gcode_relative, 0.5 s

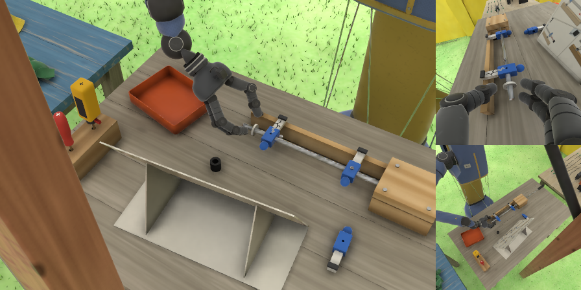R 722 -97 79, -12 76 -64, 98 -3 -22, 44, tips 0 -34 177, 15 32 178, -15 32 178. Camera 1431 461 1043, -47 -44 -76, -65 76 -4

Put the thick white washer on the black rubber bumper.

G91 G1 X-1.2 Y8.8 Z-20.7 A0.1 B0.1 C-0.5 S44.0
